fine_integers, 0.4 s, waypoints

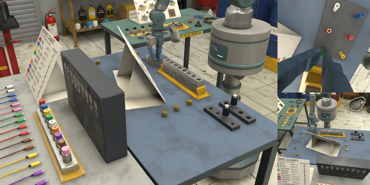R 516 -116 45, -1 1 -100, -100 -1 1, 8. Base. Camera 1344 1219 726, -40 -77 -50, -88 48 -2
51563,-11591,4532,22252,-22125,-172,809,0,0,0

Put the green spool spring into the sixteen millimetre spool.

51516,-1668,11138,22248,-22116,-201,0,-2,24,0
